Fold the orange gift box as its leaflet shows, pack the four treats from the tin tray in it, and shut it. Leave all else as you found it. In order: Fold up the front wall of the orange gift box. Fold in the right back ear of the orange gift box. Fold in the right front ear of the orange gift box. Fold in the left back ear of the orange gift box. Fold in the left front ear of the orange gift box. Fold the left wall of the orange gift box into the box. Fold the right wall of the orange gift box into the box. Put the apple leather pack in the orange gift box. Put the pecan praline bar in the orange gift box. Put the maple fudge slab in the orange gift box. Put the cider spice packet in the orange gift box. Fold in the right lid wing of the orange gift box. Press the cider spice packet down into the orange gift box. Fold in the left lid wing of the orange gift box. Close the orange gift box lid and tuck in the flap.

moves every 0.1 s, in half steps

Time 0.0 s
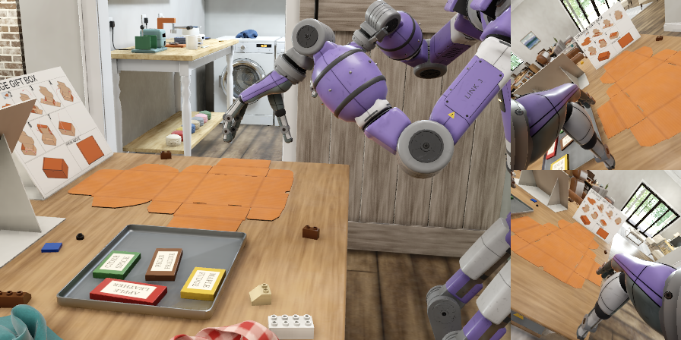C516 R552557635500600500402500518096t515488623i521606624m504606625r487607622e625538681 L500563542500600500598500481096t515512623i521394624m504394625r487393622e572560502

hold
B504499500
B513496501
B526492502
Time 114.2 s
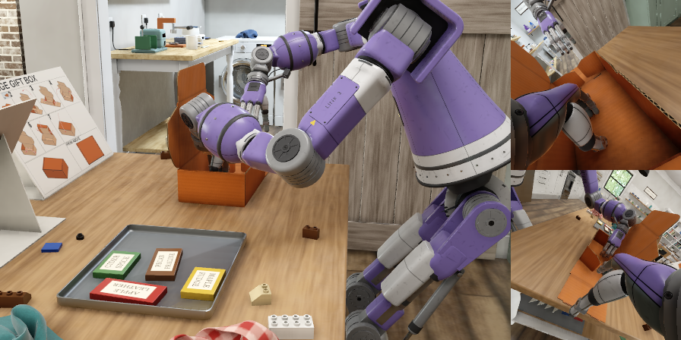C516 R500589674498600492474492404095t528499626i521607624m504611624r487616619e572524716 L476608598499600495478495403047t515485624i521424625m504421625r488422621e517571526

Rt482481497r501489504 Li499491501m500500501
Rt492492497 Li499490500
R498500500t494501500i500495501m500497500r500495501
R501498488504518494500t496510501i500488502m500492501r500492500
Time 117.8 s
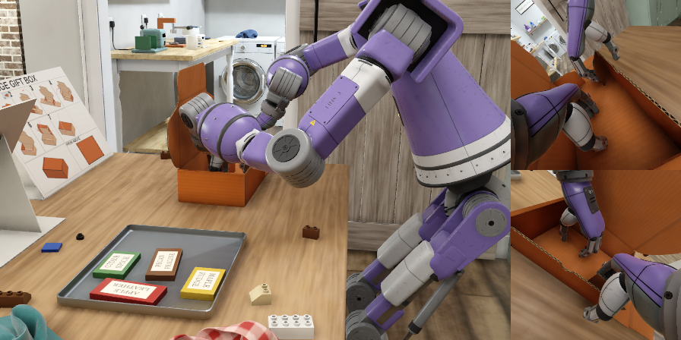C516 R502601619520598496404521517055t515513624i521585625m504581625r488581622e532543690 L476608598499600495478495403047t515485624i521422625m504423625r488422621e517571526

R497502488t500504500i500501500m500495500r500495500
R497502488t500504500m500495500r500495500
R495500490t500504500m499495500r500495500
R496500494t500504500m499500500r500495500
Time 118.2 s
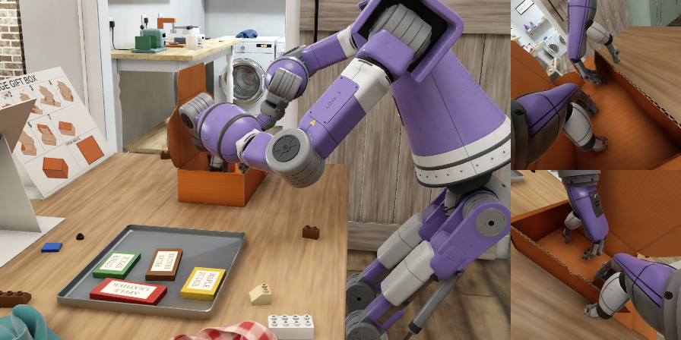C516 R501601616520598496404521516047t515518624i521586625m504574625r488574622e530544688 L476608598499600495478495403047t515485624i521422626m504423625r488422621e517571526

Rt500504500m500501500r500495500 Lm500499500
Rt500504500r500495500
Rt500504500r500495500
Rt500504500r500495500
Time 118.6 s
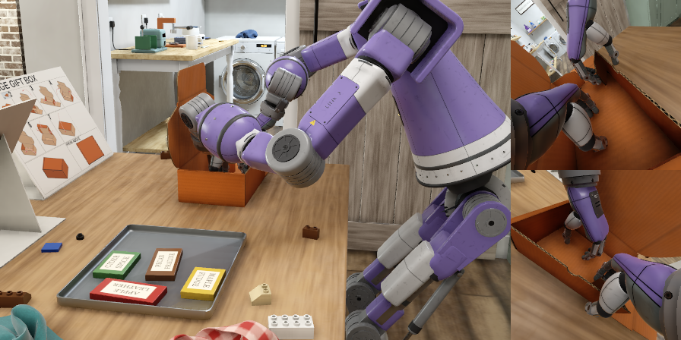C516 R501601616520598496404521516043t516523624i521586625m504576626r488567622e530544688 L476608598499600495478495403047t515485624i521422626m504422625r488422621e517571526

Rt499504500r500495500
Rt499504500r500495500 Li500493500
Rt500504500r500499500
Rt500504500
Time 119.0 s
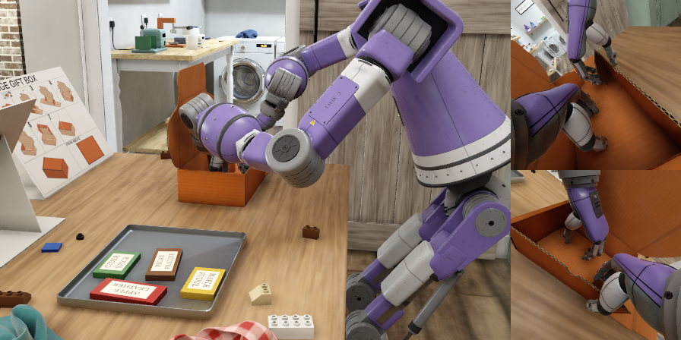C516 R501601616520598496404521516038t515528624i521586625m504576626r488564622e530544688 L476608598499600495478495403048t515485624i521422625m504422625r488422621e517571526

Rt500504500
Rt500504500 Li501494501
Rt500503500
Rt500503500
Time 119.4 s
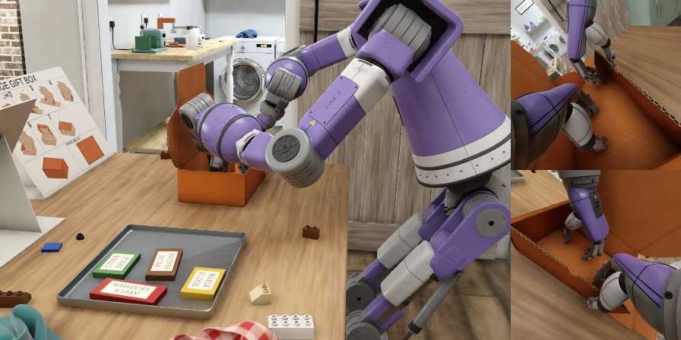C516 R501601616520598496404521516034t515532624i521586625m504576626r488565622e530544688 L476608598499600495478495403048t515485624i521422625m504422625r488422621e517571526

Rt500503500 Lm500500501
Rt500503500
Rt500503500 Li500494502
Rt500504500
Rt501510496i500493500m500496499r500510499
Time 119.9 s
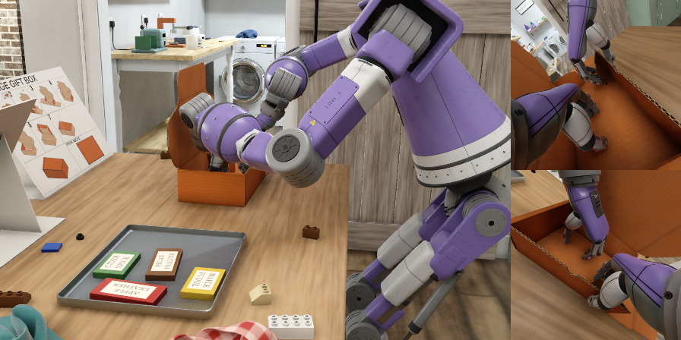C516 R501601616520598496404521516031t515535625i521586625m504576625r488566622e530544688 L476608598499600495478495402047t515485624i521422626m504422626r488422621e517571526

Rt502518492i500488499m500494498
Rm500494498 Li500493500
Rt502519492i500492499m500495499
R496500500500500500500r500497500 Lm500500499
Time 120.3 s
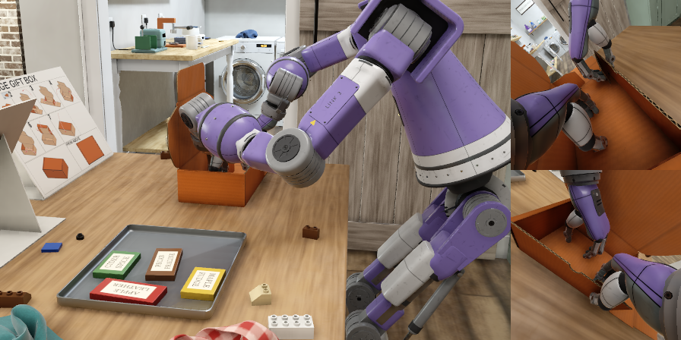C516 R502602616521598496404521516014t515543622i521574625m504569624r487575621e530544688 L475608598498600495479495402048t515485624i520422626m504422626r488422621e517571526

Rt503518493i500495500m500496500r500497500
Ri500495500m500496500
Ri500495499m500496499r500497500 Li501494500
Rt503516494i499496499m500495499
Rt502512496i500497499m500497499r500499500
Rt501504499i500500501m500499500r500501500 Li501495501
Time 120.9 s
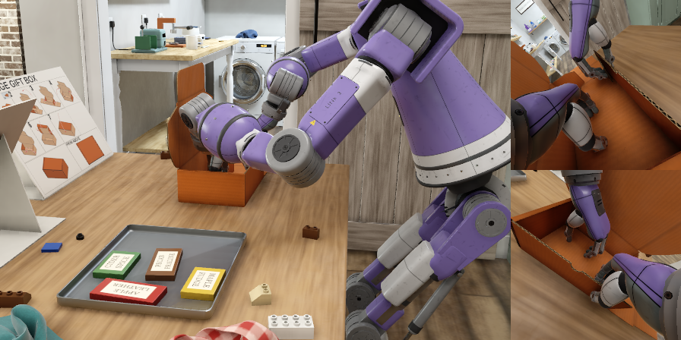C516 R502602616521598497404521516008t515545622i521569624m504566624r488570621e530544688 L475608598498600495479495402048t515485624i520421625m504422625r488422621e517571526

Rt500500499i500502500m500501500r500503500 Li502495501
Rt500499499i500503500m500503500r500503500
Rt500499499i500503500m500503500r500504500 Li502496501
Rt501500499i500503500m500503500r500504500
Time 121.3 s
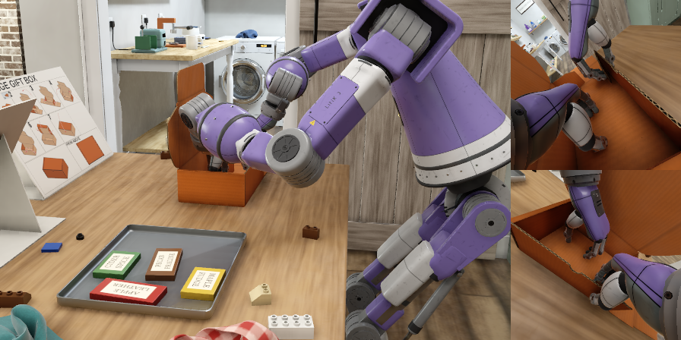C516 R502601616521598496404521516015t514541623i521572625m504568624r487573621e530544688 L475608598498600495479495402048t515485624i521421625m504422625r488422621e517571526

Rt501492500i500507500m500507500r500506500
Rt501477501i500514500m500512501r500511500
Rt501472501i500517500m500512501r500511500
Rt500481501i500515500m500507501r500506500
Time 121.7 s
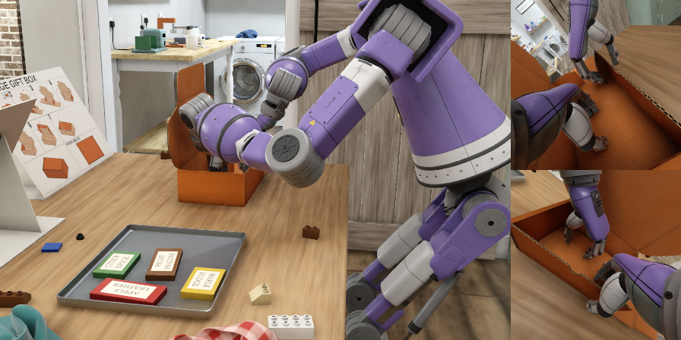C516 R501601616521598496404521516048t515521624i521587625m504580625r487585621e530544688 L475608598498600495479495402048t515485624i521422625m504422625r488422621e517571526

Rt500493500i500505500m500501500r500500501 Li501496502
Ri500496500r500497500
Ri500493500m500498500r500496500
Ri500493500r500496500 Li501496501
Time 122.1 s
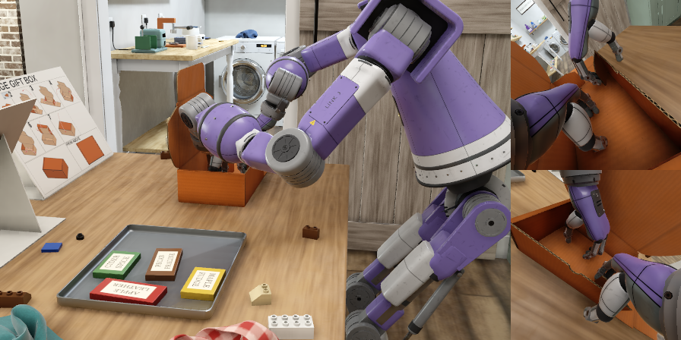C516 R502601616521598496404521516057t515514624i521589625m504582625r487584621e530544688 L475608598498600495479495402047t515485624i521422626m504422625r488422621e517571526

Rt500500501i500495501
Ri500495501
Li501496500
Ri500497500
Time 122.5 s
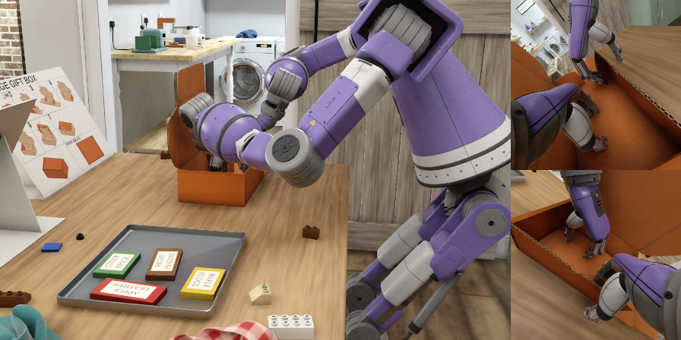C516 R502601616521598496404521516054t515514625i521584626m504580625r488581622e530544688 L475608598498600496479495402047t515485624i521422626m504422625r488422621e517571526

R498498502
R496486502500500496500i500498500
R496472502497500490500
R496468502497500488500
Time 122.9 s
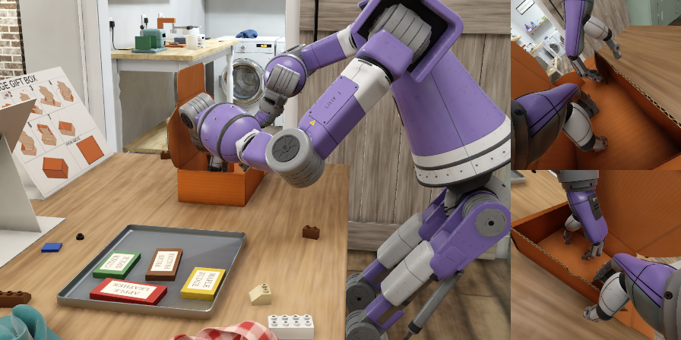C516 R501598616524597496404524516053t515514625i521583626m504580625r487581622e530542689 L475608598498600495479495402047t515485624i521422625m504422625r488422621e517571526

R496468502499500488500
R498468500499500488500i500500499
R498466504497500488500
R502464520497500486500
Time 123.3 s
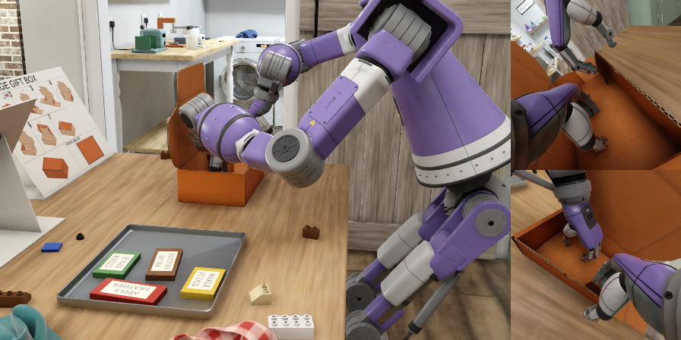C516 R501591616532595494407532516053t515514625i521582625m504580625r487581622e528539689 L475608598498600495479495402047t515485624i521422625m504422625r488422621e517571526

R505460542499500486500i500501500
R513462569499500490500i500500501e542462557
R517470585500500494500i500499501e561462567
R514480575i500497500e561472558
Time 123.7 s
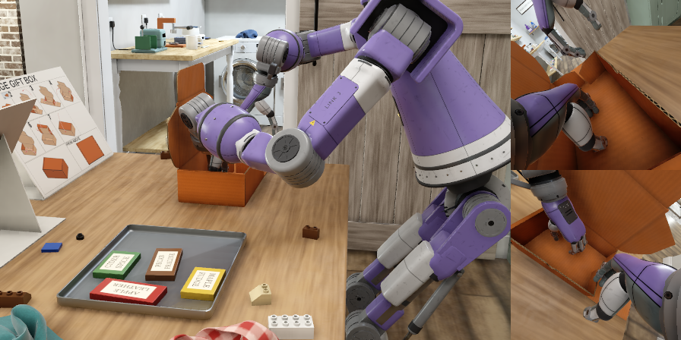C516 R504584627538592493409539515053t515514625i521583625m504581625r487581622e537532700 L475608598499600496479495402047t515485624i521422625m504422625r488422621e517571526

R510486553500500498500
R506492532500500498500
R501496516
hold
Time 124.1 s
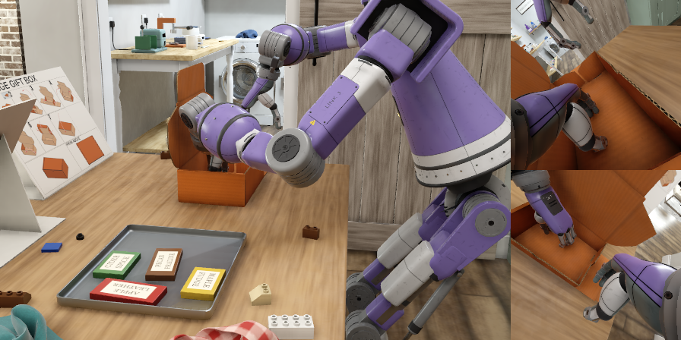C516 R506581638539592493410540515052t515514625i521580625m504581625r487581622e544529705 L475608598498600495479495402047t515485624i521422625m504422625r488422621e517571526

R498500502
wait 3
Rt500496500i499505501m500494498r500498499
Rt500488501i498513502m500479487r500483493
Rt500480500i496520500m501467468r502464474 Li500497500
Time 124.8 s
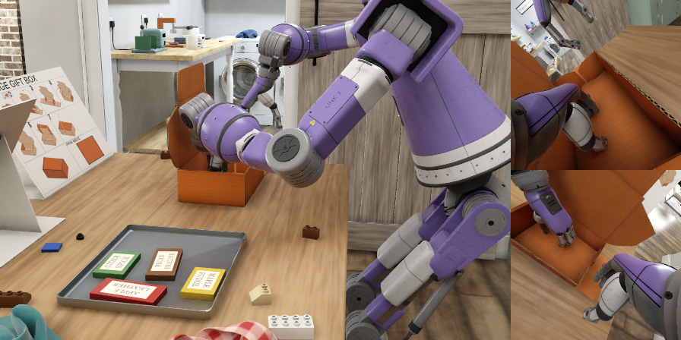C516 R506581638540592493410540515055t515509625i520587627m504572621r487575620e544529705 L475608598498600495479495402047t515485624i521422625m504422625r488422621e517571526

Rt500479498i495519497m502473460r502464456
Rm502486469r504479456
Rm501496485r501495472 Li501497501
Rm500498493r500499491 Lm500500501
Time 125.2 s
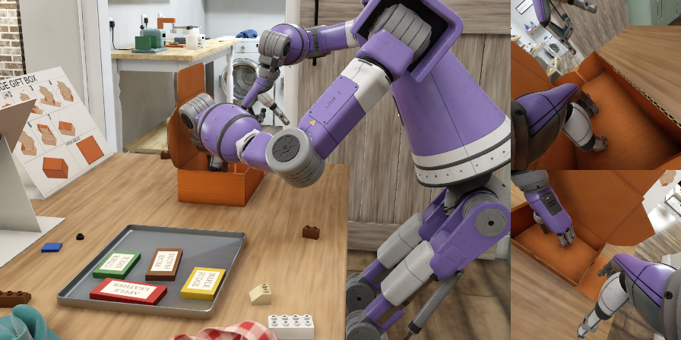C516 R506581638540592493410540515070t515489623i515603625m506544580r490540570e544529705 L475608598498600495479495402047t515485624i521422625m504422625r488422621e517571526

Rm500499494r500500496
Li501497502
Rr500501498
hold
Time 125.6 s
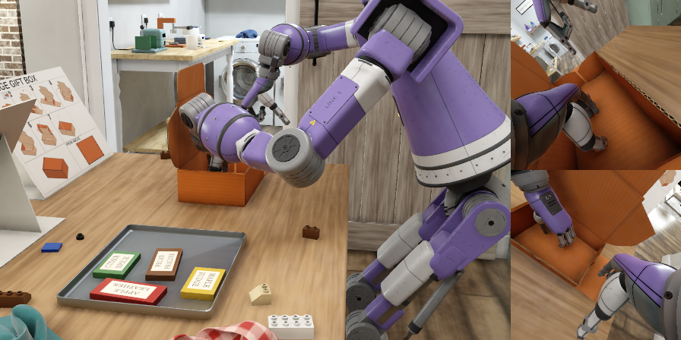C516 R506581638540592493410540515070t515488623i515603625m506543574r490540566e544529705 L475608598498600495479495402047t515485624i521423625m504423625r488422621e517571526

Li501497501
hold
Rt500505501i500499500
R492506507498490502500t500511501i500493501
R487512517494474506500t500514501i500489501 Li501497500
R484514525493466511500t500512496i500492499
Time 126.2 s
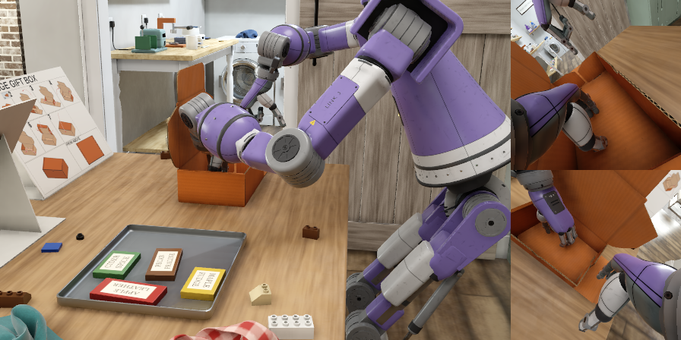C516 R505582639538592495408538507055t515499624i515594627m506543574r490540566e546529707 L475608598499600496479495402047t515485624i521422626m504422626r488422621e517571526

R484514525491464513500t500511491 Li501497500
R486516523491464511500t501513483i500494490 L504516496
R486516525493464511500t501510486i501489483
R486514525493466513500t500505492i501490484
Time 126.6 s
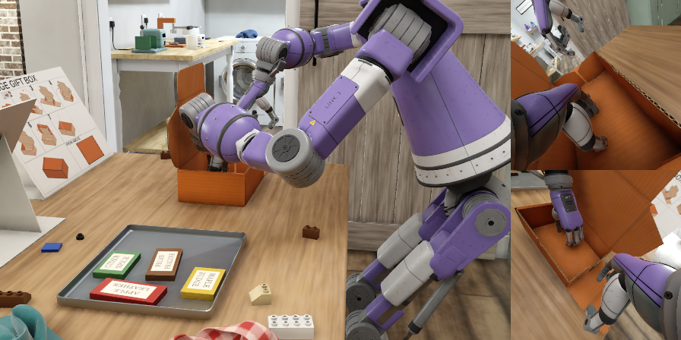C516 R501585645531595499407530479033t516515610i516582617m506543574r490540566e555528711 L475608598498600495479495402047t515485624i521422625m504422625r488422621e517571526

R488514525491466513500t499501499i500498499
R488514525491464511500t500509497i500494502m500500498r500500498
R488516525493464511500t500501499i500498497m500501500r500499500
R488516525493464513500t501505499i501493495m500500499r500500499 Li502496501
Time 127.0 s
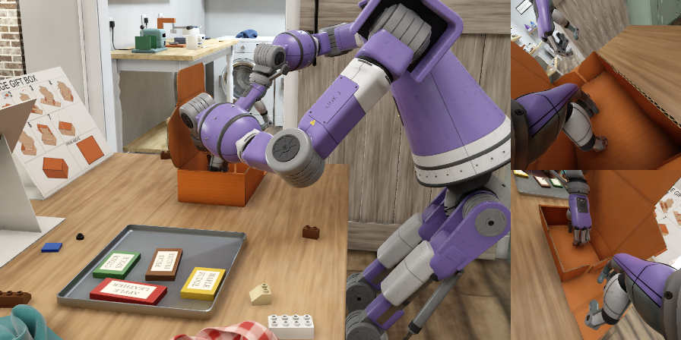C516 R499588650523597501414521454023t516521606i516575611m506543573r490540565e562528713 L475608598498600495479495402047t515485624i521422625m504422625r488422621e517571526

R490516527491464513500t500497500i499506499m500500501r500500501
R490514527491464511500t500498500i500501499
R490514527493464511500i500502498
R492514527493464513500
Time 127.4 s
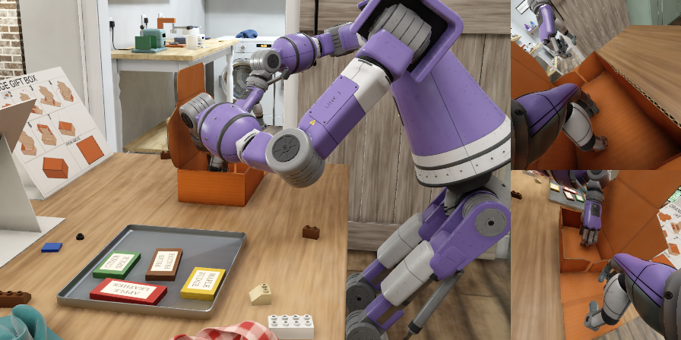C516 R496592656514599500428510431027t516518606i516576608m506543574r490540566e566527714 L475608598498600495479495402047t515485624i521422625m504422625r488422621e517571526

R492514529493464513500t500499500
R492514529493464513500e502502500 Lm499500500
R492516529493464511500e496502498
R492516529493464511500
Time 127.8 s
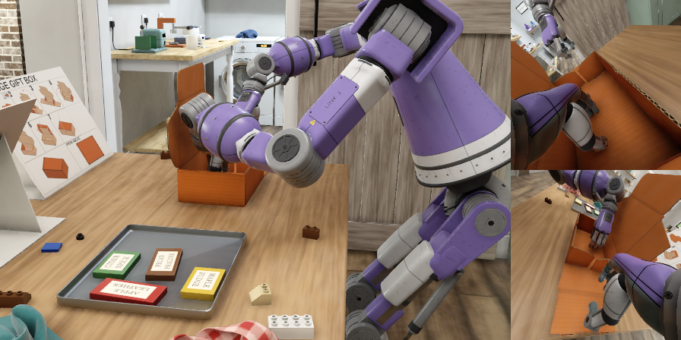C516 R495595662506600497448500415027t516518606i516576607m506543574r490540566e567528714 L475608598498600495479495402047t515485624i521422625m504422625r488422621e517571526

R492520531493462511500
R488532533493464511500 Li501497500
R483548533493468511500
R480556528497478508500
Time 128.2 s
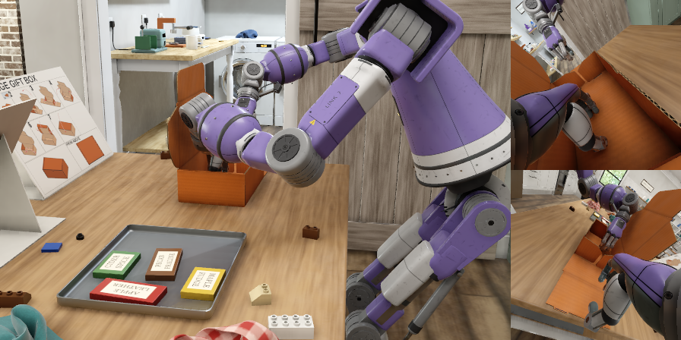C516 R492601669499600492472492404027t516518606i516576607m506543574r490540566e563533713 L475608598498600495479495402047t515485624i521422625m503422625r488422621e517571526

R481550517 Li501497501m501499500
R487538509 L504516496
R490522505
R494512504
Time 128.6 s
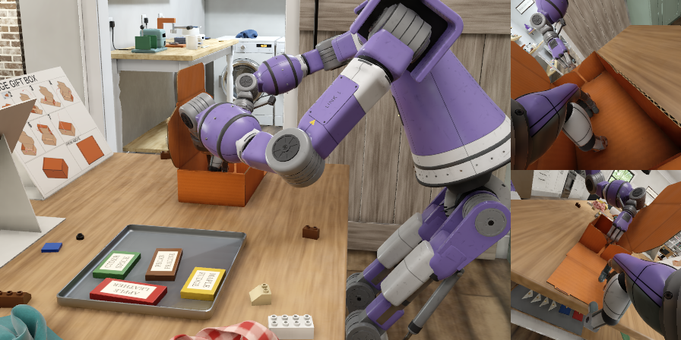C516 R489609671498600491476491403027t516518606i516576607m506543574r490540566e560537710 L475608598498600495479495402048t515485624i521422625m504422625r488422621e517571526

R498504502500500500500
hold
hold
R498516496 Lm500501500
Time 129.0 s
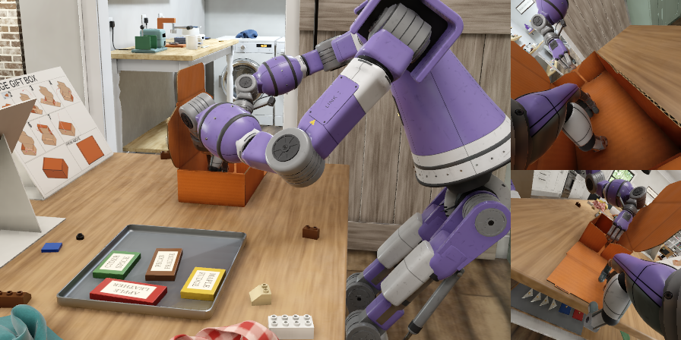C516 R489610671498600491476491403027t516518606i516576607m506543574r490540566e559538710 L475608598498600495479495402048t515485624i521422625m504422625r488422621e517571526

R497528490
R497522484
R496508480
R497504486
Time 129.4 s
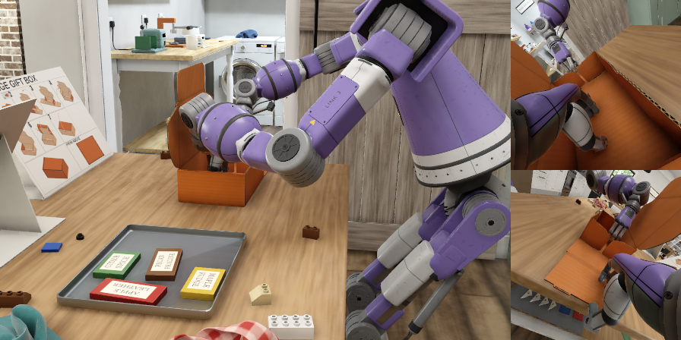C516 R488613669498600492475492403029t516516607i516576607m506543574r490540566e558540709 L475608599498600495479495402047t515485624i521423625m504423625r488422621e517571526

R497504488 Lm500499500
Re496496500
Rt499503499
hold
